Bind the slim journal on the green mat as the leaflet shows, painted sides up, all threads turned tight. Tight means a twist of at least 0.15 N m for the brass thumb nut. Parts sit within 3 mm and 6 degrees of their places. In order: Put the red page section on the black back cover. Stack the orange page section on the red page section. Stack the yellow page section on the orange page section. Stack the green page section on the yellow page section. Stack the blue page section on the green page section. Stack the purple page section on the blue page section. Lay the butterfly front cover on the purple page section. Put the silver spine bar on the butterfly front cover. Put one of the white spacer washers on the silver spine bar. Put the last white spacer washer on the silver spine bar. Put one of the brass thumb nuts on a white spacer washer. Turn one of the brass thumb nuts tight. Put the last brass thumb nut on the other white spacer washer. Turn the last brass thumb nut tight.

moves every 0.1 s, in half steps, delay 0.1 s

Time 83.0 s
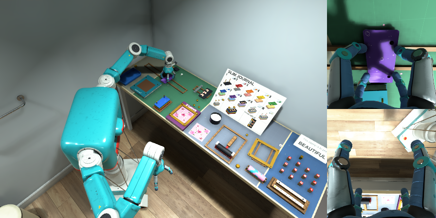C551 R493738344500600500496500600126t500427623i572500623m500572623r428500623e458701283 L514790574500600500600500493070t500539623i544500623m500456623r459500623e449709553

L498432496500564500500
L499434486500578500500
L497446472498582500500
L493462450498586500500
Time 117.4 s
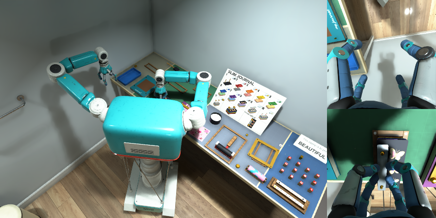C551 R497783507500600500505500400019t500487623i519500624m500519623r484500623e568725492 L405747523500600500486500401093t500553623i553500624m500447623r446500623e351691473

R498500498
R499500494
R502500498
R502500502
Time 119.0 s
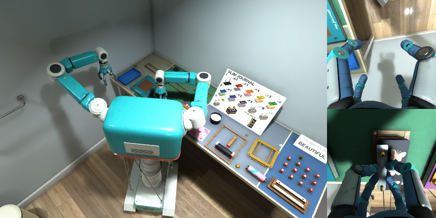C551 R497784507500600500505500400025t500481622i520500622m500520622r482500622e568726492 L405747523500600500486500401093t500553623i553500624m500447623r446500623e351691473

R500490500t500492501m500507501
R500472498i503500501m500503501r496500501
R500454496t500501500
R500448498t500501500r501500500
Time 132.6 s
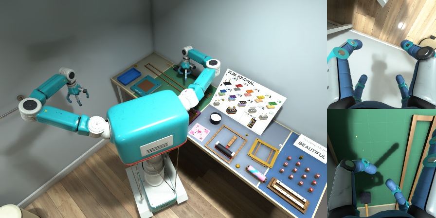C551 R548782577499600494400498496028t500479611i596500608m500520611r406500610e585720518 L364747475500600500538500407093t500553623i553500624m500447623r446500623e342691405

R505490532514488497500r497500497
Rr497500497
Rr497500497
hold
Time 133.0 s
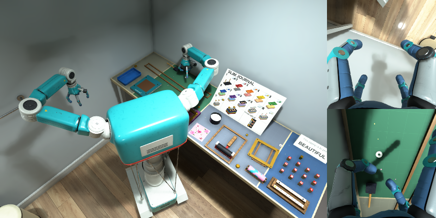C551 R548781582500600500400500490028t500479611i596500608m500520611r406500611e584720519 L364747475500600500538500407093t500553623i553500624m500447623r446500623e342691405

R500498498
hold
hold
R500498498
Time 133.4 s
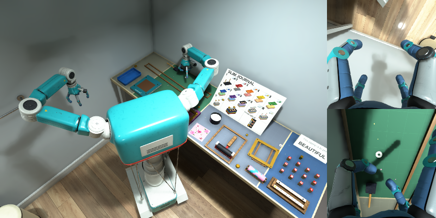C551 R548781581500600500400500490028t500479611i596500608m500520611r406500611e584720519 L364747475500600500538500407093t500553623i553500624m500447623r446500623e342691405

hold
R500498498
hold
hold
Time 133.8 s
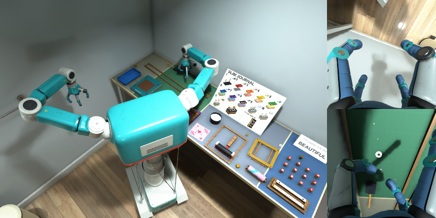C551 R548781581500600500400500490028t500479611i596500608m500520611r406500611e584721519 L364747475500600500538500407093t500553623i553500624m500447623r446500623e342691405

R506518497
R512540497
R516556499
R516560499
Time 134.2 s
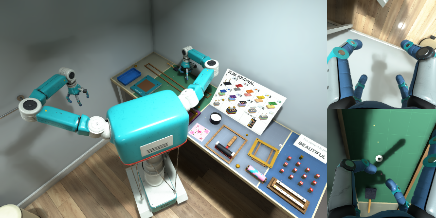C551 R550789581500600499400500491028t500479611i596500608m500520611r406500611e585724519 L364747475500600500538500407093t500553623i553500624m500447623r446500623e342691405

R510554497
R504542498
R500528498
R500516500
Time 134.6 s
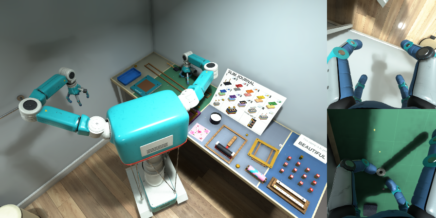C551 R551799581500600499400500490028t500479611i596500608m500520611r406500611e584728519 L364747475500600500538500407093t500553623i553500624m500447623r446500623e342691405

R502506500
R502500498
hold
hold
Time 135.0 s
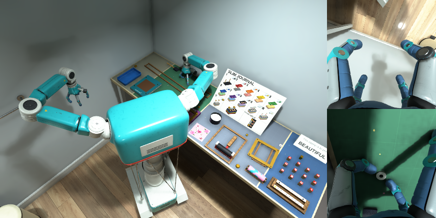C551 R551800581500600500400500490028t500479611i596500608m500520611r406500611e584729519 L364747475500600500538500407093t500553623i553500624m500447623r446500623e342691405

hold
hold
R500496500
hold
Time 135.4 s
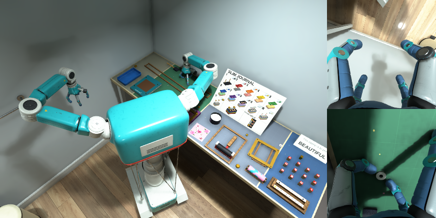C551 R551800581500600500400500491028t500479611i596500608m500520611r406500611e584729519 L364747475500600500538500407093t500553623i553500624m500447623r446500623e342691405

hold
hold
hold
R500498500
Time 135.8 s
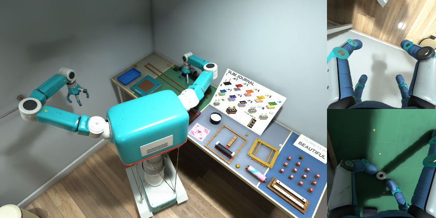C551 R551800581500600500400500490028t500479611i596500608m500520611r406500611e584729519 L364747475500600500538500407093t500553623i553500624m500447623r446500623e342691405

R500500500
R500502498502500500500
Rt500505500m500495500r497500498
hold
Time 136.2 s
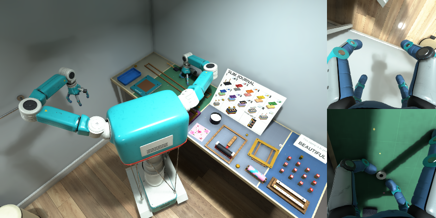C551 R551801581500600500400500490026t500480611i596500608m500520611r406500610e584729519 L364747475500600500538500407093t500553623i553500624m500447623r446500623e342691405

Rt500505500m500495500
Rt500504500m500495500
Rt500504500m500495500
Rt500504500m500495500
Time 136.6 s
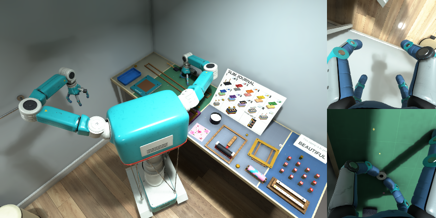C551 R551801581500600500400500490014t500486611i596500608m500514611r404500609e584729519 L364747475500600500538500407093t500553623i553500624m500447623r446500623e342691405

Rt500501500m500499500
Rt500501499i498500502m500497498r501500501
Rt500502497i495500504m500495496r505500504
hold
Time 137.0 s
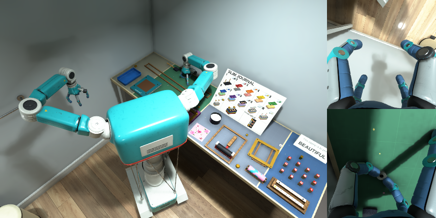C551 R551801581500600500400500490012t500487611i595500610m500513611r405500610e584729519 L364747475500600500538500407093t500553623i553500624m500447623r446500623e342691405

Rt500503498i495500504m500495497r505500504
Ri495500504m500495498r505500504
Ri495500504r505500504
Rt500503499i495500504r505500504
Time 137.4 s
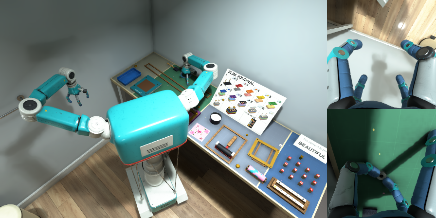C551 R551801581500600500400500491012t500487610i592500612m500512610r409500613e584729519 L364747475500600500538500407093t500553623i553500624m500447623r446500623e342691405

Ri495500504r505500504
R502492500t500504498i495500504m500494496r506500504
R502474500500498500500m500493496
R500446500500492502500t500505497i494500504m500492495
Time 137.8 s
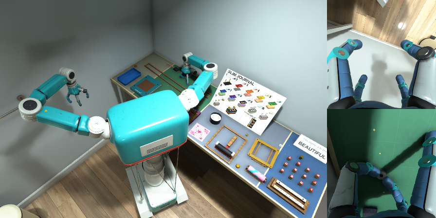C551 R551799581500600500401500490012t500487611i588500615m500512611r414500617e585728518 L364747475500600500538500407093t500553623i553500624m500447623r446500623e342691405

R500418498500484502500i495500503r505500503
R491404491500478500500i495500503r506500503
R472402482500472500500t500506496i495500503
R447422469500470500500i495500503r505500502
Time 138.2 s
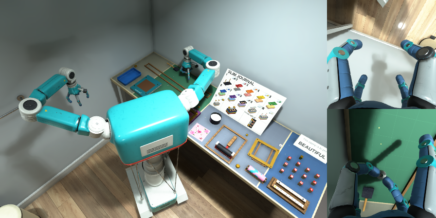C551 R548780580500600500403500474012t500487611i583500619m500512611r420500620e586721517 L364747475500600500538500407093t500553623i553500624m500447623r446500623e342691405

R424458455500472500500r505500502
R407484448500472500500e481492510
R403494447500474500500e473496517
R403498447500476500500
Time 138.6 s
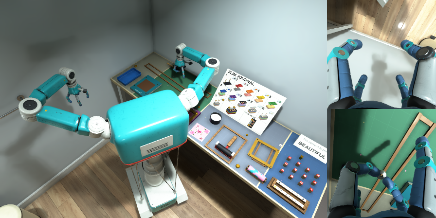C551 R530774569500600501411500455012t500487611i579500621m500512611r424500621e583718519 L364747475500600500538500407093t500553623i553500624m500447623r446500623e342691405

R404500445498474500500
R402496445498474500500
R402496445500476500500
R402498445500476500500
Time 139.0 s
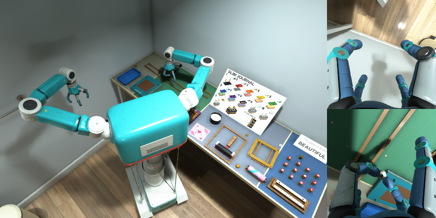C551 R508774557500600500421500439012t500487611i579500621m500512611r425500622e573720525 L364747475500600500538500407093t500553623i553500624m500447623r446500623e342691405

R405498447500474502500e440506524
R404498445500474502500e434504522
R402496445500476500500e424504521
R400496445500476500500e417506518
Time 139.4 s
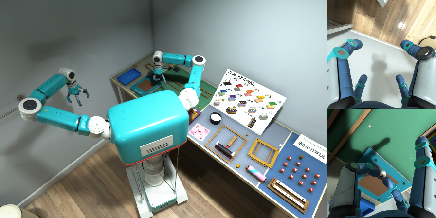C551 R487774546500600500434500425012t500487611i579500621m500512611r425500622e559722530 L364747475500600500538500407093t500553623i553500624m500447623r446500623e342691405

R402498445500474500500e413508514
R402496445500474500500e410504508
R402498445500474500500
R403494447500476502500
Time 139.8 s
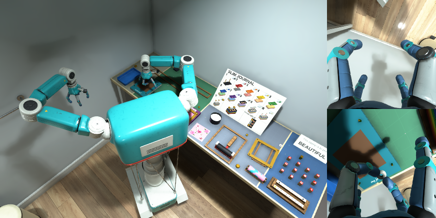C551 R466774534500600500450500414012t500487611i579500621m500512611r425500622e539722532 L364747475500600500538500407093t500553623i553500624m500447623r446500623e342691405

R404498445500476502500
R413496450500478502500
R432498460500482500500
R457498474500488500500
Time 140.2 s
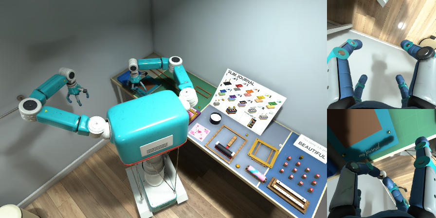C551 R447774524500600500464500407012t500487611i579500621m500512611r425500622e520723529 L364747475500600500538500407093t500553623i553500624m500447623r446500623e342691405

hold
hold
R502496500
hold
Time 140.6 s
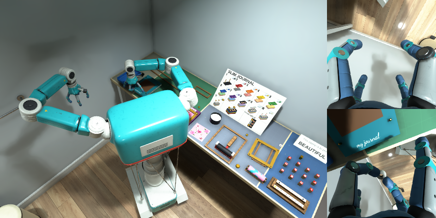C551 R445774523500600500466500406012t500487611i579500621m500512611r425500622e518723528 L364747475500600500538500407093t500553623i553500624m500447623r446500623e342691405

B497500495
B488500483
B475501465
R505494493 L505494493 B465500450
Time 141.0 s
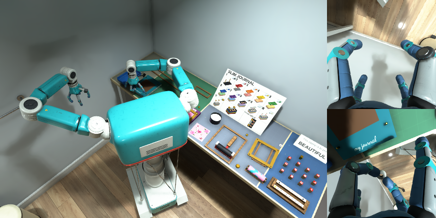C551 R452775519500600500461499408012t500487611i579500621m500512611r425500622e525723521 L369747476500600499533499406093t500553623i553500624m500447623r446500623e343691407

B460499442
L500498502 B458498434
B462497434
B470495440
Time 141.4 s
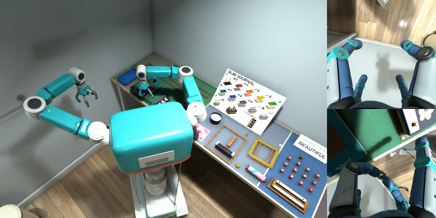C551 R470774505499600500450500413012t500487611i579500621m500512611r425500622e543723498 L382746473500600500521500402093t500553623i553500624m500447623r446500623e348691409

B482494451
hold
hold
L498500500
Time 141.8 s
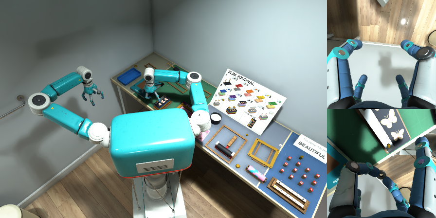C551 R480774502499600500443500418012t500487611i579500621m500512611r425500622e552723488 L390747477500600500512500401093t500553623i553500624m500447623r446500623e350691416

R495496494 L495498492
hold
hold
hold
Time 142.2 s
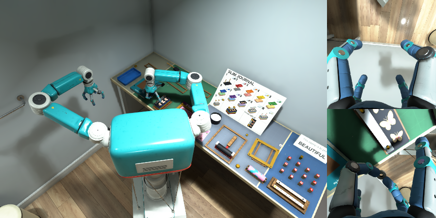C551 R480774502499600500443500418012t500487611i579500621m500512611r425500622e552723488 L390747477500600500512500401093t500553623i553500624m500447623r446500623e350691416

hold
hold
L500496498
R506500497 B500500500
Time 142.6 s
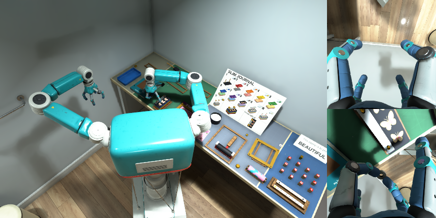C551 R480774502499600500443500418012t500487611i579500621m500512611r425500622e552723488 L390747477500600500512500401093t500553623i553500624m500447623r446500623e350691416

R518506494 L500498498
R529510491
R535512491
R533512491
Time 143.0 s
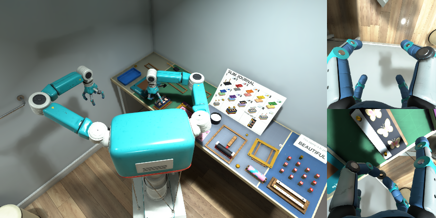C551 R485777500499600500443500418012t500487611i579500621m500512611r425500622e557725488 L390747477500600500512500401093t500553623i553500624m500447623r446500623e350691415

R531510491
R523506492
hold
R502498500500500498500
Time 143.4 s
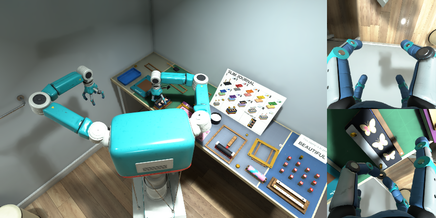C551 R490779499499600500443500418012t500487611i579500621m500512611r425500622e562726488 L390747477500600500512500401093t500553623i553500624m500447623r446500623e350691416

hold
hold
R500508498
R500520498
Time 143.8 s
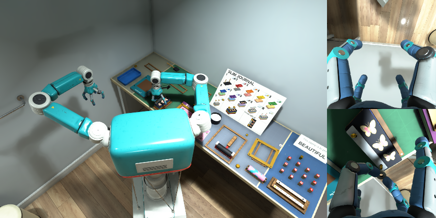C551 R490779499500600500443500418012t500487611i579500621m500512611r425500622e562727488 L389747477500600500512500401093t500553623i553500624m500447623r446500623e350691416

R500520498
R500512498
R500506498
R500504498
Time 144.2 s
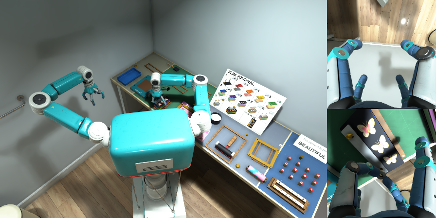C551 R490783499500600500443500418012t500487611i579500621m500512611r425500622e562729488 L389747477500600500512500401093t500553623i553500624m500447623r446500623e350691416

R500504498
R500504498
R500502498
hold
